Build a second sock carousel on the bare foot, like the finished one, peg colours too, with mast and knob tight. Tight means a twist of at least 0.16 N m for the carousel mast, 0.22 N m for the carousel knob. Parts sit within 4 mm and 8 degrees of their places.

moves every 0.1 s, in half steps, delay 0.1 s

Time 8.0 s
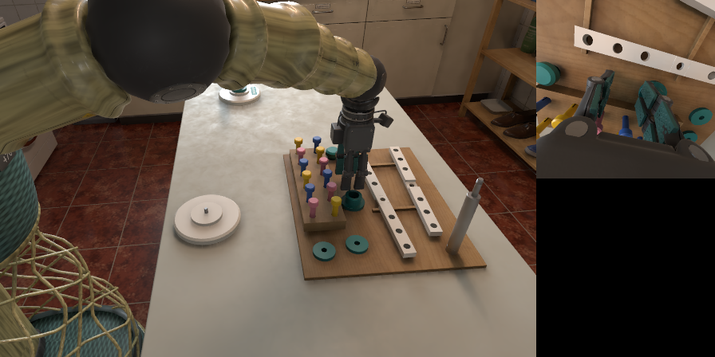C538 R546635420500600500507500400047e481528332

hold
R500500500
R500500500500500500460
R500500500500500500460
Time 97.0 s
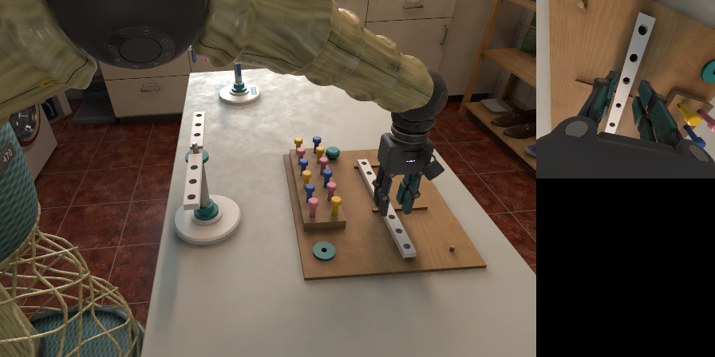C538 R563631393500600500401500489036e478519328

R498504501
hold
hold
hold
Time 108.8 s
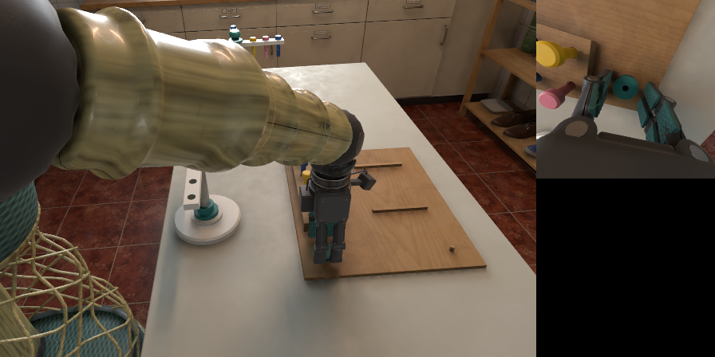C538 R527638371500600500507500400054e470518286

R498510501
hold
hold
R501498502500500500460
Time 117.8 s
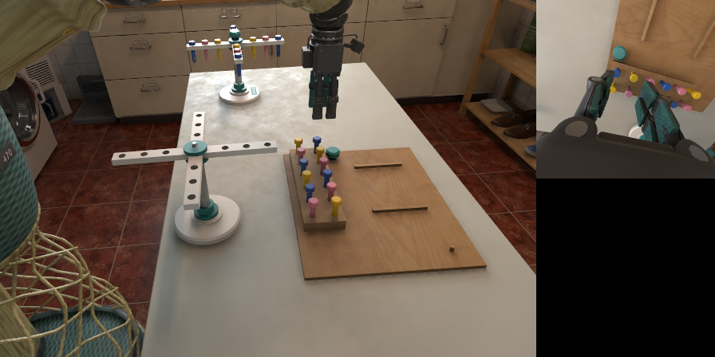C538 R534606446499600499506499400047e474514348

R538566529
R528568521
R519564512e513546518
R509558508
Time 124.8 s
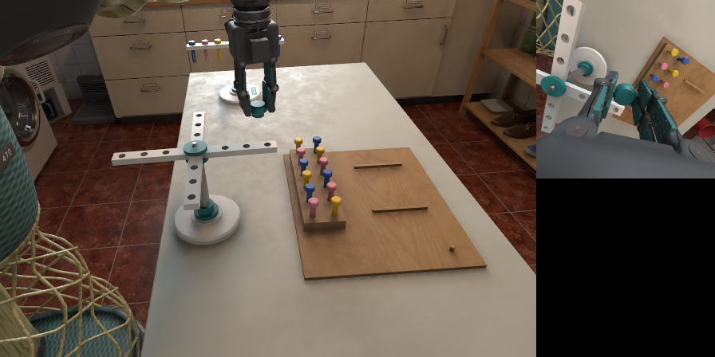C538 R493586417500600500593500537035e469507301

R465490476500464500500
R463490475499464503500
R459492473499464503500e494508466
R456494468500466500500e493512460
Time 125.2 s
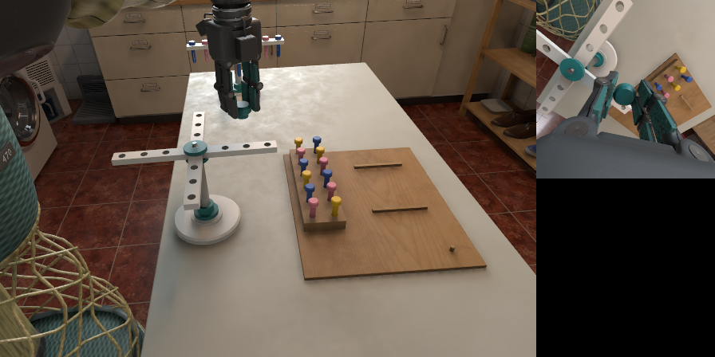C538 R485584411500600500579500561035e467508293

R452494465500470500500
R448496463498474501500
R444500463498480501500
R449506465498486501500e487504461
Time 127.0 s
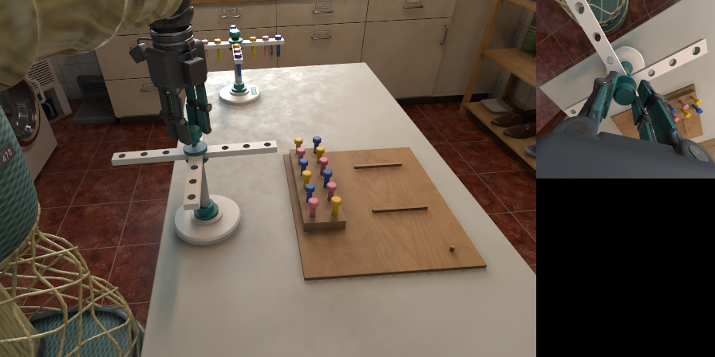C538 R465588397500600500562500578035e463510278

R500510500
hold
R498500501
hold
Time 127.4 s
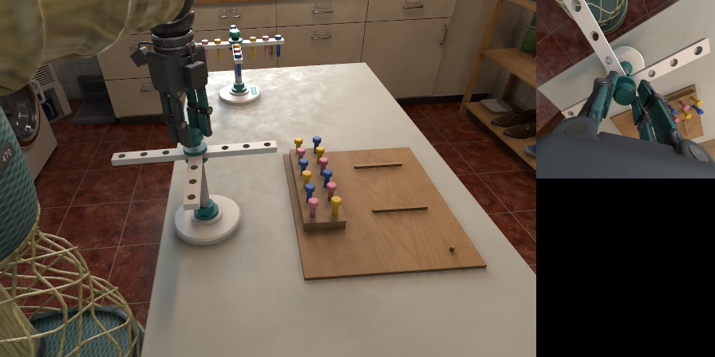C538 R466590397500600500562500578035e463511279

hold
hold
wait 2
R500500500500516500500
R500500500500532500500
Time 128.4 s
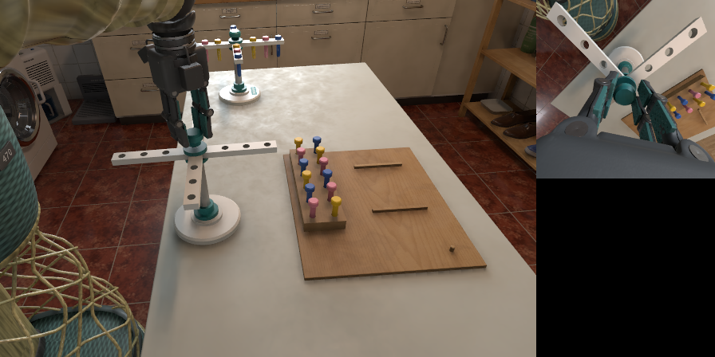C538 R466590397500600500580500560035e462507279

R498500501498520501500
hold
R501500502500502500500
R502500499500498500500
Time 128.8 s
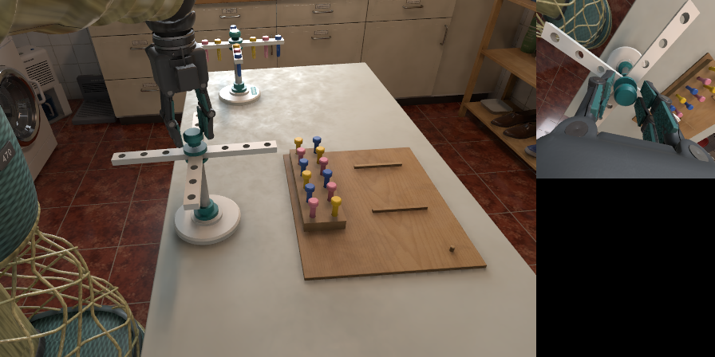C538 R466590397500600500589500546045e461505280

R504498495500484500500e502512492
R505500493500468500500
R504500495500448500500e510524490
R502500499500438500500
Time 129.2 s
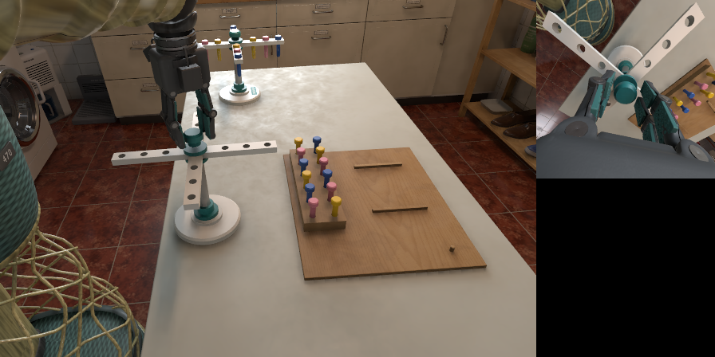C538 R467590396500600500580500561045e462509278

R498500501500460500500
R498500501500486500500
hold
R500500500500500500460
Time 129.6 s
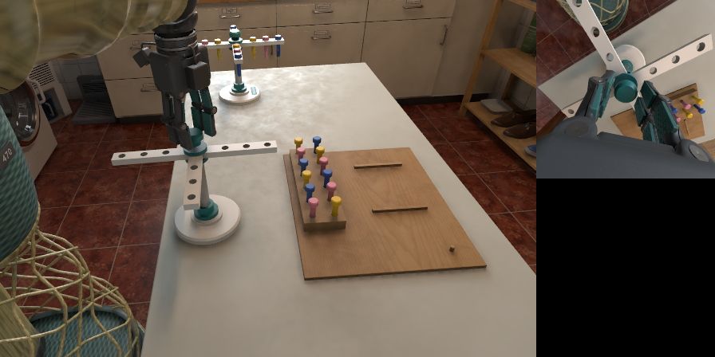C538 R467590396500600500562500578045e463510278

R500500500500500500460
R498500501500500500460
R498500501500500500466
hold
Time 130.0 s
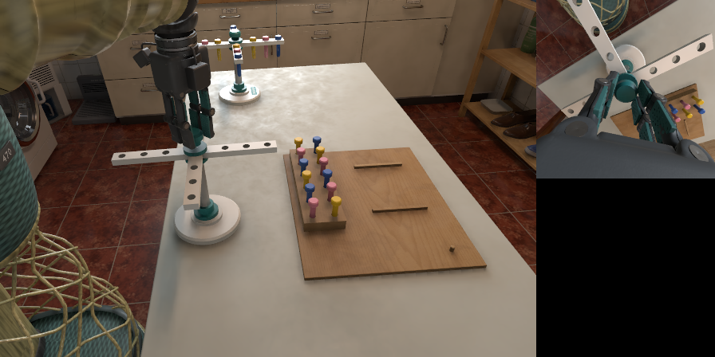C538 R467590396500600500562500578033e463510278

hold
R498500501500532500500e497494502
R498500501500564500500
R498500501500586500500e486468508
R498502501500596500500
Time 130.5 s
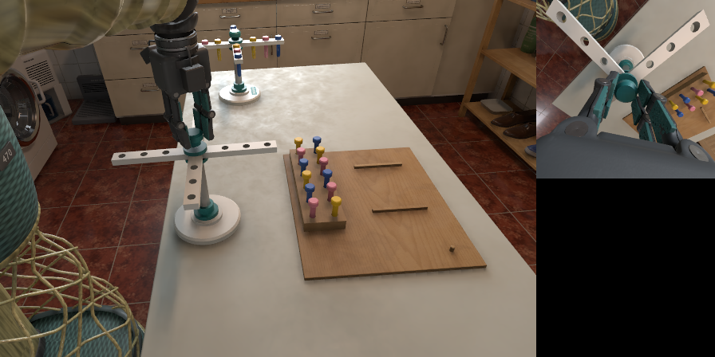C538 R467590396500600500588500547033e461506279

R498502501500604500500e479458512
R498502501500604500500
R498500501500602500500e476458514
R498500501500604500500
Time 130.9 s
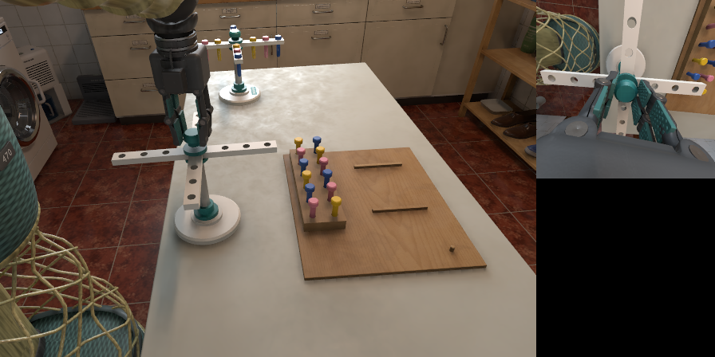C538 R467590396500600500596500471033e456497282

R500500500500604500500e474454520
R498500501500604500500
R500500500500604500500e470450524
R500500500500604500500e468452525
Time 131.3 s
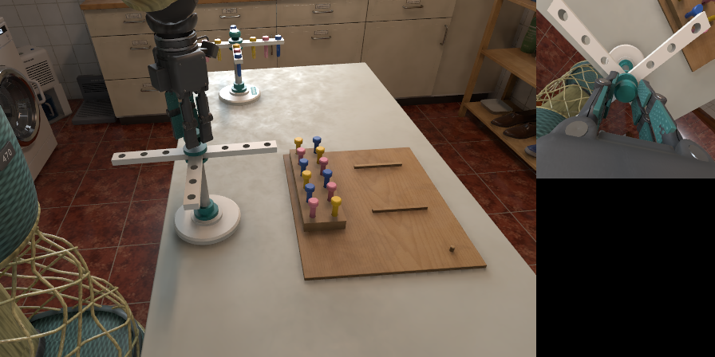C538 R467590396500600500547500411033e449486287

R500500500500604500500e464448530
R498500501500604500500e461444537
R498500501500604500500e459444540
R500500500500604500500e455444542
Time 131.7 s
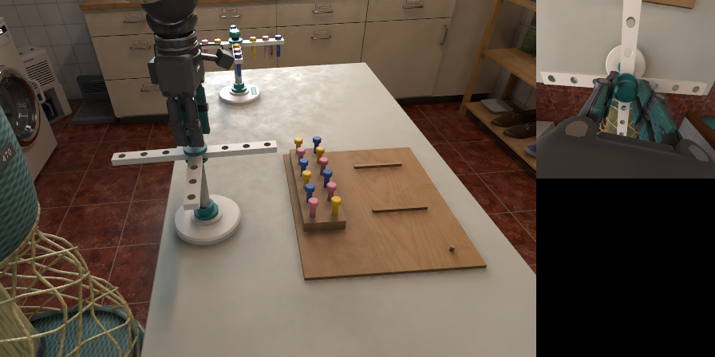C538 R467590396500600500470500405033e441474294

R500500500500604500500e452446549
R498500501500600500500e450446552
R498500501499588498500e453452550
R498500501499572498512
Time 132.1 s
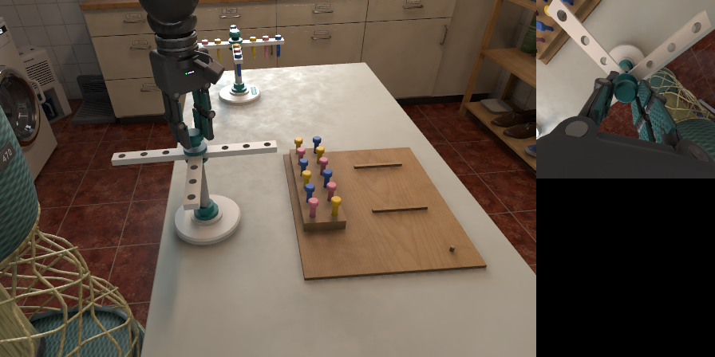C538 R467590396500600500417500444033e433465303

R500500500500542500500
R500500500500514500500
hold
R500500500500494500500
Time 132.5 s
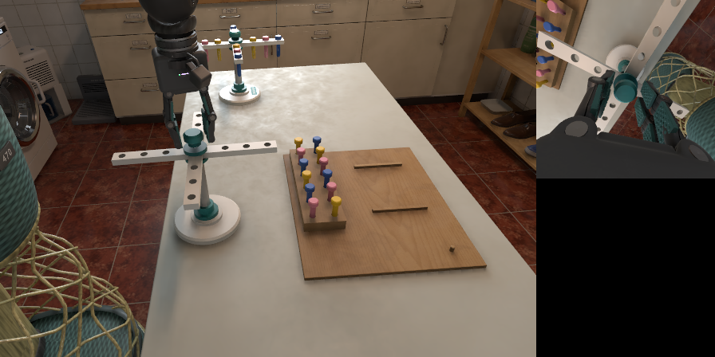C538 R467590396500600500405500468046e428460309

R498500501500470500500e517516478
R498500501500440500500
R502500499500418500500e545544451
R500500500500406500500e551554445
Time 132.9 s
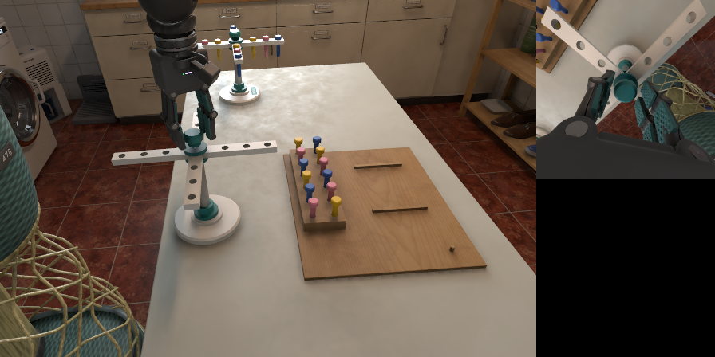C538 R467590396500600500425500433046e434466302

R500500500500400500500e550556448
R498500501500398500500e547556454
R498502501500398500500e544556460
R500502500500398500500e540556465
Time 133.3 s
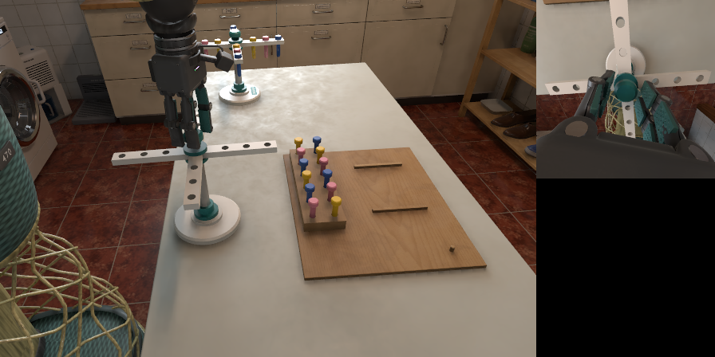C538 R467590396500600500483500401046e442475293

R500500500500398500500e538556466
R500500500500400500500e535554473
R500502500500400500500e533552476
R499502503500400500500e530550480
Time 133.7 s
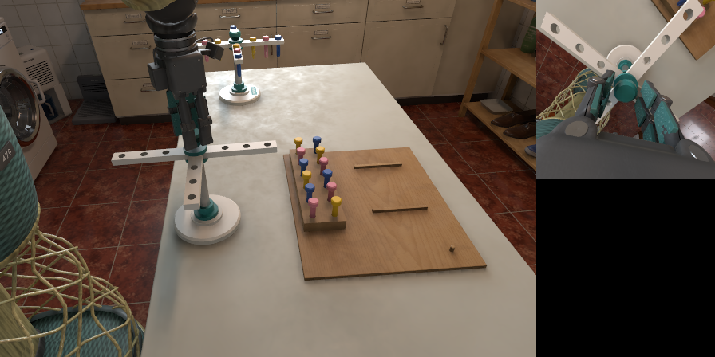C538 R467590396500600500565500424046e452490285

R498500501500400500500e528548481
R500500500499400498500e526546485
R500500500499400498500e524546486
R498502501498398501500
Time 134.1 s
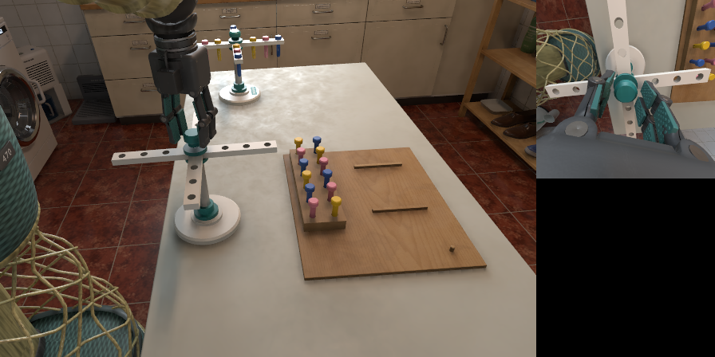C538 R467590396500600500598500481046e456497281

R500500500498398501500e522542490
R500500500500398500500
R500500500500400500500e519542489
R498500501500400500500
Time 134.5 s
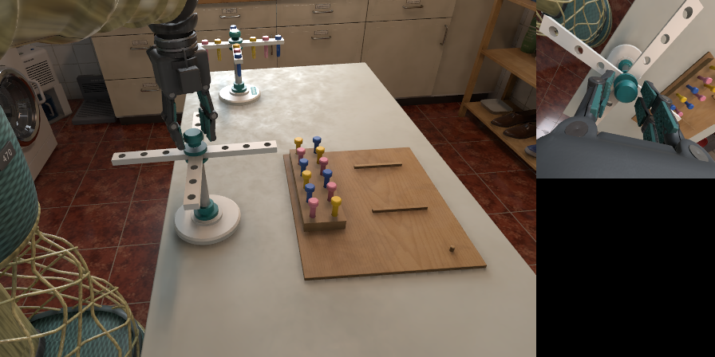C538 R467590396500600500578500563046e462509278

R499502503500398500500e518540494
R499500503500398500500e518540494
R500500500500398500500e516538495
R500500500500398500500e514536496
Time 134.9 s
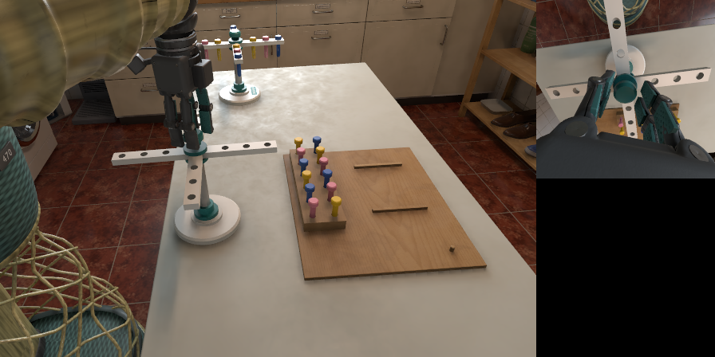C538 R467590396500600500512500599046e465517277

R500502500500398500500e514536496
R500500500499398498500e512534497
R500500500499400498500
R498500501498402501500e512532500
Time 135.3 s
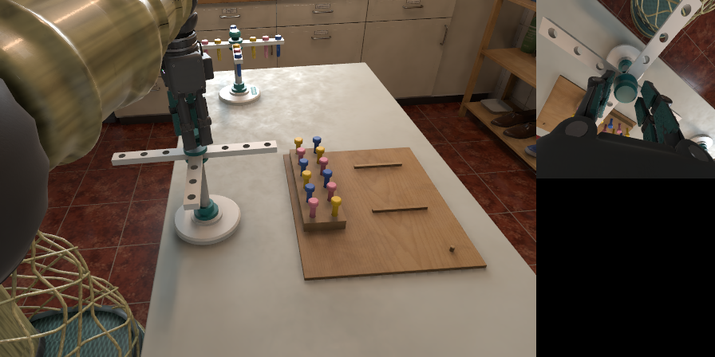C538 R467590396500600500439500579046e468524276

R498500501498410501500
R500502500500428500460e508524498
R500500500500458500460
R498500501500486500460
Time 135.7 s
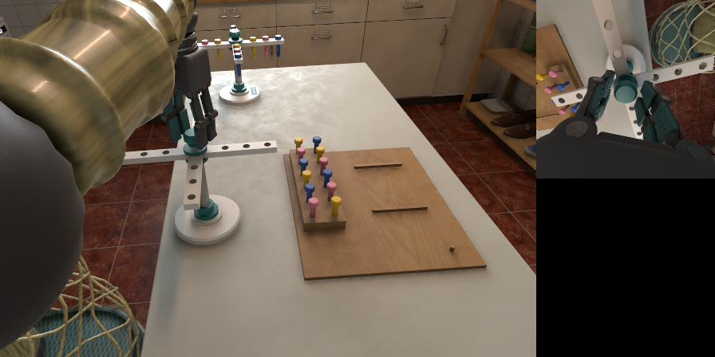C538 R467590396500600500407500537034e470529276

R499500503500498500466
hold
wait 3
R500500500500532500500
R500500500500566500500e494482501
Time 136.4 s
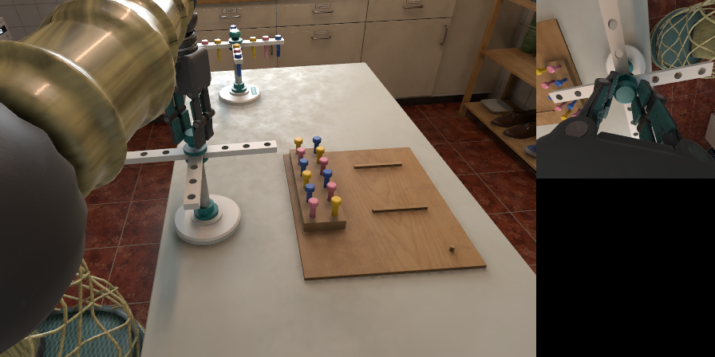C538 R467590396500600500407500537033e470529276

R500500500500586500500
R500500500500598500500e490472503
R500500500500602500500
R500500500500604500500e488468503
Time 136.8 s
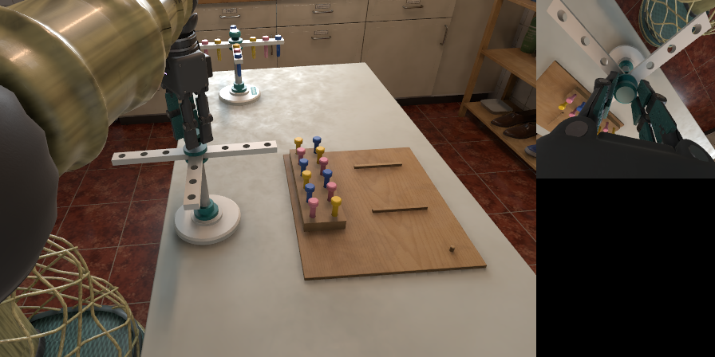C538 R467590396500600500453500588033e467522276

R500500500500604500500
R500500500500604500500e487468501
R500500500502604499500
R502500499502604499500e485466502
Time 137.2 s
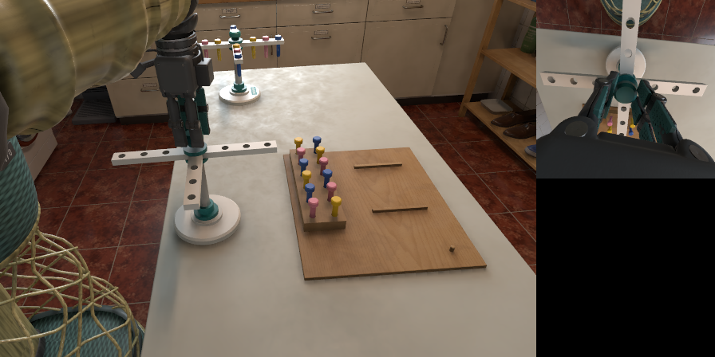C538 R467590396500600500520500598033e465517277

R500500500500604500500
R499500498500604500500e482462506
R499500498501604497500
R499500498499604498500e480460509
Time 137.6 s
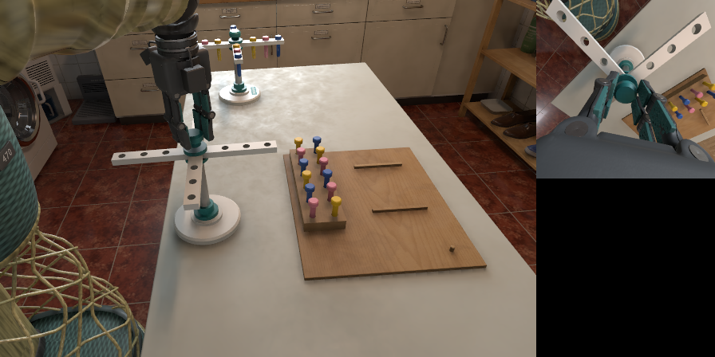C538 R467590396499600500584500555033e462508279

R499500498500604500500
R499500498500606500500e477454511
R499500498499608498500e477452516
R499500498499608498500
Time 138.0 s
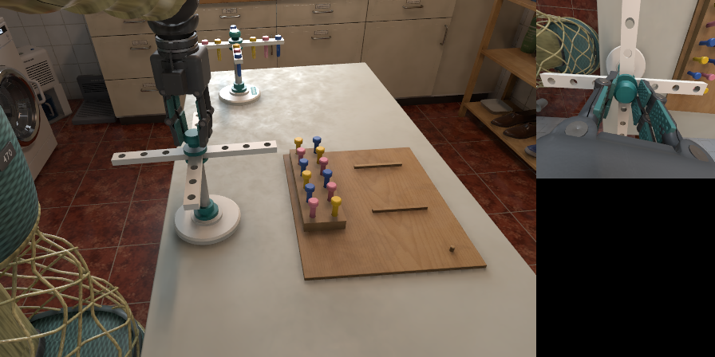C538 R467590396500600500598501478033e457499281

R499500498500610500500e468446521
R497500499500610500500e469448523
R497500499500608500500e467446526
R497500499500608500500e463444531
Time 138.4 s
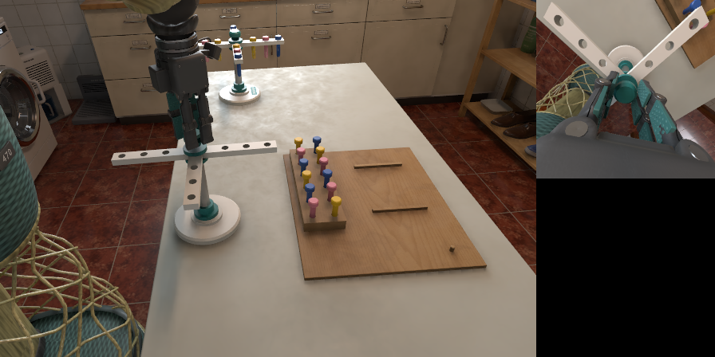C538 R467590396500600500540500409033e449485287

R497500499500608500500e460444535
R497500499500608500500
R497500499500610500500e454440545
R497500499500608500500
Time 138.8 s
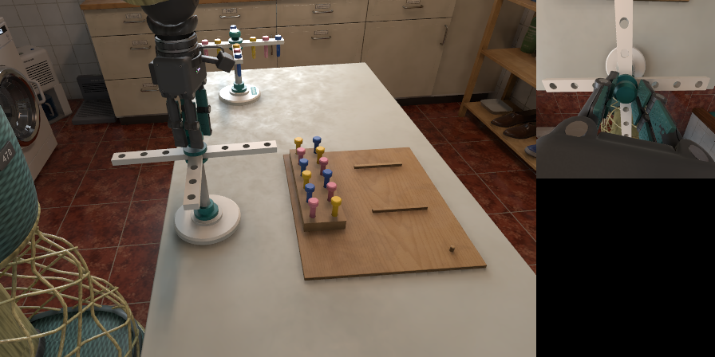C538 R467591396500600500460500408033e440472296

R497500499500602500500e450446550
R498498501500588500500
R498498501500566500512
R498498501500532500500e483482519
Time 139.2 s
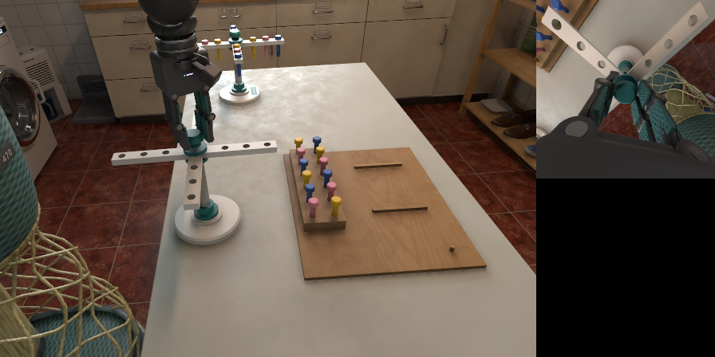C538 R467591396500600500410500457033e430462306

hold
hold
R500502500500484500500
R498500501500454500500e524524474
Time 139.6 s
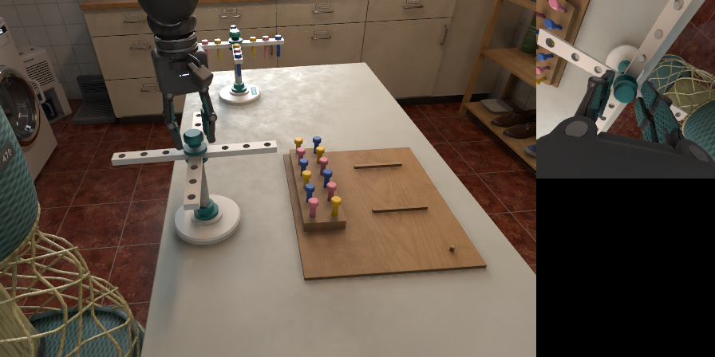C538 R467590396500600500407500463045e430462305

R498500501500426500500e539540456
R502500499500406500500e549554449
R502500499500396500500e551560449
R500500500500392500500e549560453
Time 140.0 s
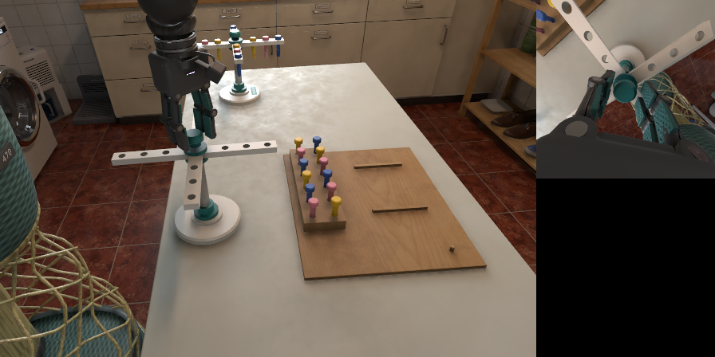C538 R467590396500600500444500417045e440473295

R498500501499392498500e544558460
R498502501499392498500e542560464
R500502500498392501500
R500500500498392501500e537556472
